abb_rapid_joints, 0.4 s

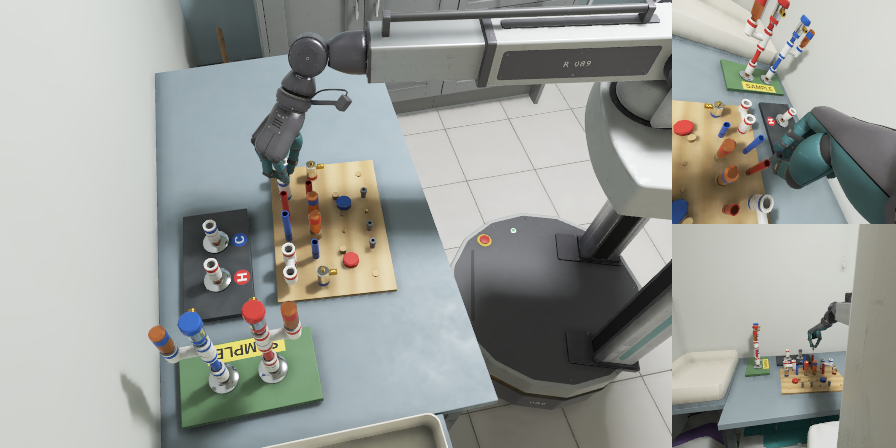R joints -8 89 169 31 -68 -58, 731 200 989, -1 0 -100, 50 87 -1, 6, tips 15 37 122, 24 58 122, 6 57 123, -8 29 66, -17 31 59. Torso joints 702. Base. Camera 535 835 1803, 9 -54 -84, -99 -13 -2
MoveAbsJ [-8.5,89.0,168.9,30.6,-67.8,-58.0], vmax, fine, tool0;
g_MoveTo 6.3;
Set_thumb [15.4,36.5,121.7];
Set_index [24.0,58.1,122.0];
Set_middle [5.7,57.4,122.8];
Set_ring [-8.0,29.3,66.4];
Set_little [-16.8,30.8,58.5];
Set_torso [701.9];
Set_base [0.0,0.0,0.0];

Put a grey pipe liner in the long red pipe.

MoveAbsJ [-8.7,87.2,176.0,30.8,-65.2,-58.6], vmax, fine, tool0;
g_MoveTo 0.0;
Set_thumb [15.4,42.6,119.6];
Set_index [23.5,55.7,121.9];
Set_middle [5.6,53.7,121.2];
Set_ring [-8.8,29.7,64.3];
Set_little [-15.9,30.9,59.8];
